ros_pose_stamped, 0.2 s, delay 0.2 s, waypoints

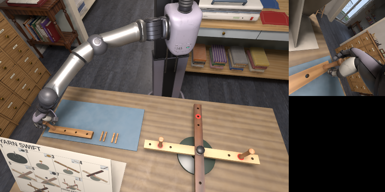R 411 -715 85, 0 0 -100, 21 -98 0, 32, tips 13 17 105, 20 62 106, 6 62 106, -9 34 56. Base. Camera 771 -258 756, -56 3 -83, 11 99 -5
pose: {position: {x: 0.4112, y: -0.7152, z: 0.0846}, orientation: {x: -0.994, y: -0.105, z: -0.001, w: 0.000}}
gripper: {position: 0.0324}
thumb: {thumb_x: 0.0128, thumb_y: 0.0170, thumb_z: 0.1050}
index: {index_x: 0.0199, index_y: 0.0618, index_z: 0.1056}
middle: {middle_x: 0.0057, middle_y: 0.0623, middle_z: 0.1059}
ring: {ring_x: -0.0086, ring_y: 0.0340, ring_z: 0.0555}
base: {forward: 0.0000, left: 0.0000, turn_left: 0.000}

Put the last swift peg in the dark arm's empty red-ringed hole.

pose: {position: {x: 0.4112, y: -0.7152, z: 0.0844}, orientation: {x: -0.994, y: -0.105, z: -0.001, w: 0.001}}
gripper: {position: 0.0127}
thumb: {thumb_x: 0.0128, thumb_y: 0.0267, thumb_z: 0.1040}
index: {index_x: 0.0200, index_y: 0.0518, index_z: 0.1050}
middle: {middle_x: 0.0057, middle_y: 0.0509, middle_z: 0.1054}
ring: {ring_x: -0.0086, ring_y: 0.0340, ring_z: 0.0556}
base: {forward: -0.0001, left: -0.0001, turn_left: -0.001}
